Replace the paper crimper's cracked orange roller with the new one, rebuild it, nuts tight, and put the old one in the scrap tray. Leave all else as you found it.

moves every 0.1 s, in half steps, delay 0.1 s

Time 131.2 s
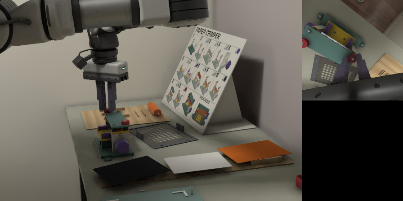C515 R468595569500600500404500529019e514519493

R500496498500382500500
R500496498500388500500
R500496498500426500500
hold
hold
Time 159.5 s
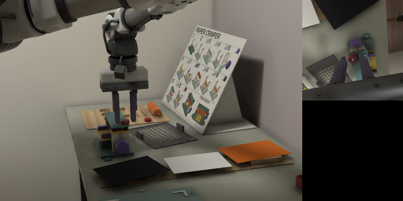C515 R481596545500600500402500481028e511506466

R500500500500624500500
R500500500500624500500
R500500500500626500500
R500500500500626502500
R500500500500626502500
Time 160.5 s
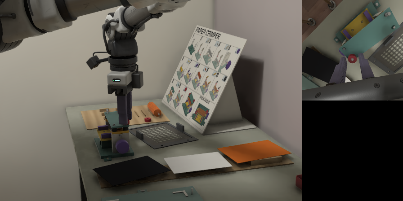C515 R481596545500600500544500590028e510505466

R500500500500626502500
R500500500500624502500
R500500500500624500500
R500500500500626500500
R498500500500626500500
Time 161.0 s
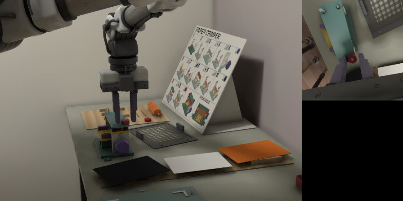C515 R481596545500600500600500500028e510504466

R500500498498624500500
R500500500498624500500
R500500500500626500500
R500500500500626500500
R500500500500626502500
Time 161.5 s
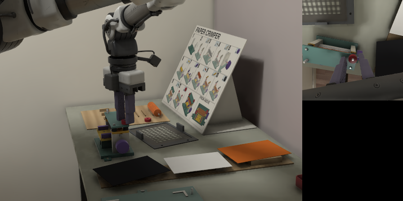C515 R481596545500600500543500410028e510503467

R500500500500624502500
R500500500500624500483
R500500500498626500500
R500500500498618500500
R500500500500576500500
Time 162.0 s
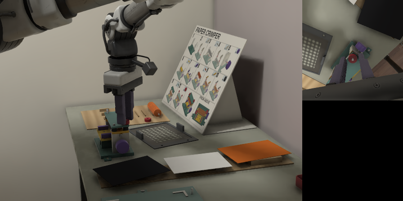C515 R481596545500600500437500422028e510501467

hold
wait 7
R500502502
hold
hold
R500502502500452500500
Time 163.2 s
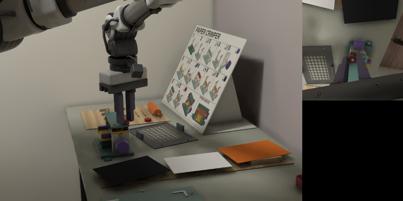C515 R481596545500600500422500438019e510501467

R500502502502402500500
R500502502502376500500
R500502502502374500500
R500502502502374500500
R500502502502374500500
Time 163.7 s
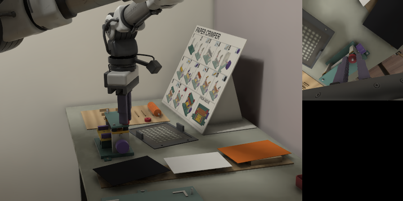C515 R481596545500600500499500400019e510502467

R500502502502374500500
R500502502502374500500
R500502502502372500500
R500502502502372500500
R500502502502374500500
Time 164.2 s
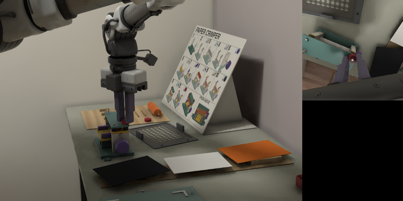C515 R481596545500600499590500456019e510503467

R500502502500374500500
R500502502500374500500
R500502502502374500500
R500502502502374500500
R500502502500374500500
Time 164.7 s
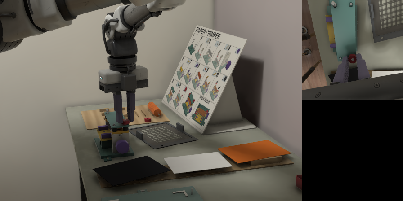C515 R481596545500600500579500561019e510504467

R500502502500374500500
R500502502502372500500
R500502502502372500500
R500502502502374500500
R500502502502374500500
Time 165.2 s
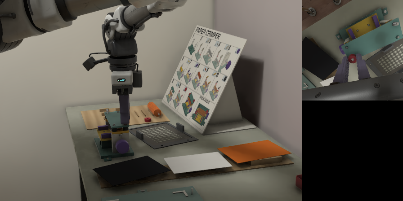C515 R481596545500600500479500598019e510505466

R500502502502374500500
R500502502500374500500
R500502502500374500510
R500502502500372500509
R500502502502382500500
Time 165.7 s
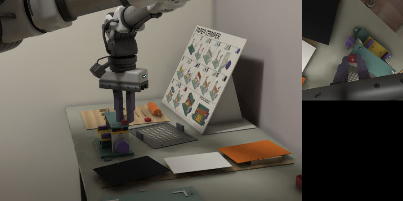C515 R481596545500600500406500535019e510505466

R500502502502424500500
R500502502500468500500
R500502500
hold
hold
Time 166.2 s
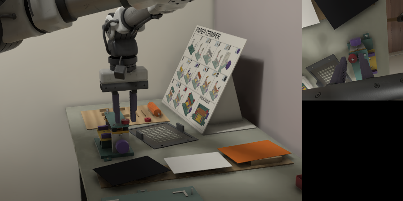C515 R481596545500600500402500478028e511505466

hold
R500500500500550500500
R500500500500600500500
R500500500500624500500
R500500500500624500500
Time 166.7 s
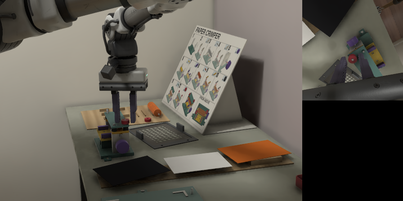C515 R481596545500600500406500534028e511505466

R500500500500624500500
R500500500500626502500
R500500500500626502500
R500500500500626500500
R500500500500624500500
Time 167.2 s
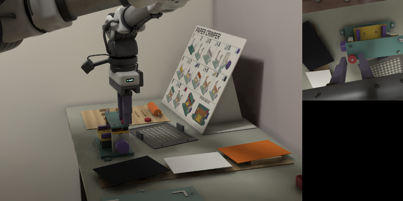C515 R481596545500600500490500599028e510505466

R500500500500624500500
R500500500500626500500
R500500500500626500500
R500500500500624502500
R500500500500624502500
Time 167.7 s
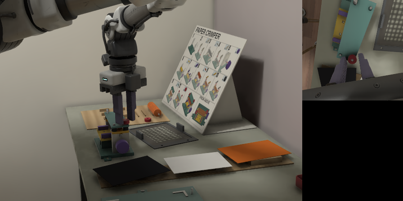C515 R481596545500600500585500553028e510504467

R500500500500626500500
R500500500498626500500
R500500500499624502500
R500500500500624500500
R500500500500626500500e500504500
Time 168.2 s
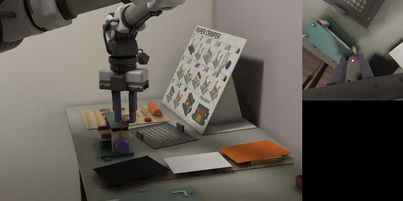C515 R481596545500600500585500447028e510503467

R498500500500626500500
R500500500500626500500
R500500500500624500500
R500500500500624502500
R500500500500626502483
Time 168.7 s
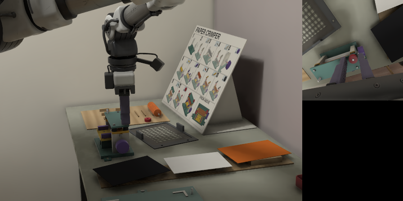C515 R481596545500600500489500401028e510503467

R500500500498626500500
R500500500498616500500
R500500502500574500500
R500500502500530500500
hold
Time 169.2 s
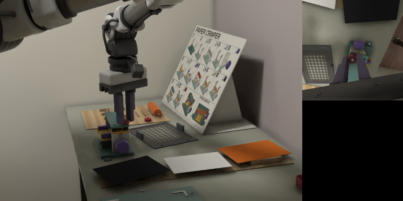C515 R481596545500600500422500437019e510502467

hold
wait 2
R500500502500450500500
R500500502502400500500
R500500502502376500500
R500500502502374500500
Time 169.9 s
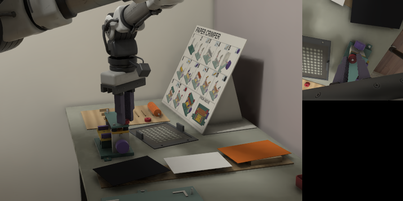C515 R481596545500600500456500410019e510502467

R500500502502374500500
R500500502502374500500
R500500502502374500500
R500500502502374500500
R500500502502374500500
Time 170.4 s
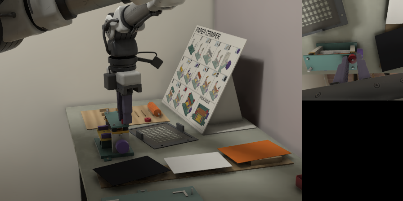C515 R481596545500600499552500415019e510503467

R500500502502374500500
R500500502502374500500
R500500502502374500500
R500500502502374500500
R500500502500374500500
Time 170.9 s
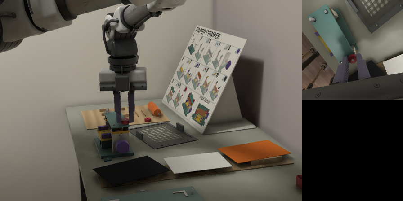C515 R481596545500600499598500521019e510504467

R500500502500374500500
R500500502502374500500
R500500502502374501500
R500500502500374500500
R500500502502376500500
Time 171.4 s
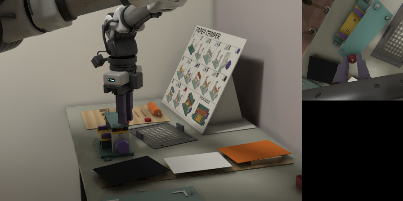C515 R481596545500600500523500597019e510505466

R500500502502376500500
R500500502502374500500
R500500502502374500500
R500500502502376500500
R500500502502376500510
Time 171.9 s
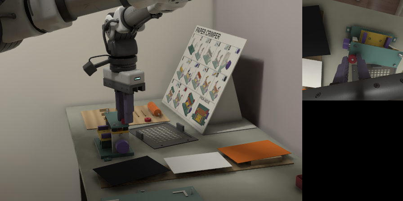C515 R481596545500600500422500563019e511505466

R500500502502374500509
R500500502502382500500
R500500502502424500500
R500500500500470500500
hold
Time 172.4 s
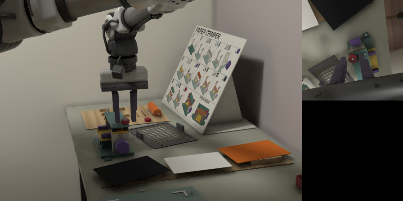C515 R481596546500600500402500479028e511506466

hold
hold
hold
R500500500500548500500
R500500500500596500500
R500500500500618502500
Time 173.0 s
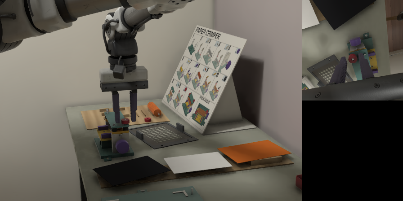C515 R481596545500600500401500490028e511505466

R500500498500618502500
R500500500500618500500
R500500500500618500500
R500500500500620500500
R500500498500620502500
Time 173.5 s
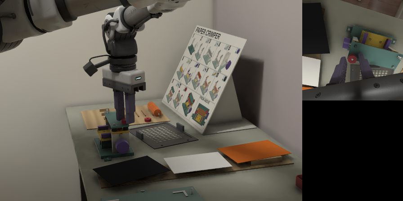C515 R481596545500600500451500587028e510505466

R500500500500620502500
R500500500498620500500
R500500500498618500500
R500500500500618500483
R500500500500620500500
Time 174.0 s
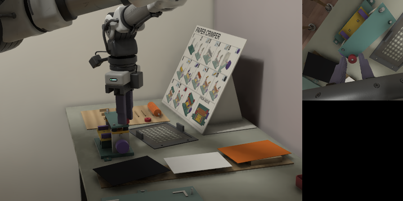C515 R481596545500600500553500585028e510504466

R500500500500612500500
R500500500500572500500
hold
R500500500500504500500
hold
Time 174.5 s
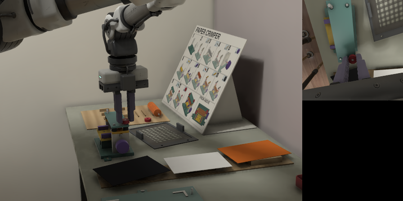C515 R481596545500600500593500536018e510503467

hold
R500500500500500500504
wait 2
R500500500500452500500
R500500500500402500500
R500500500500380500500
R502500500502380500500
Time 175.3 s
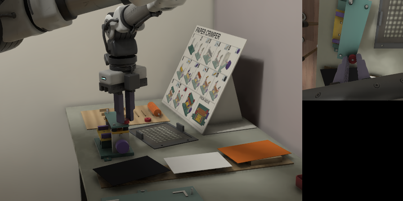C515 R481596545500600500561500579018e510504467

R502500500502380500500
R502500500500378500500
R502500500500378498500
R502500500501378498500
R502500500502378500500
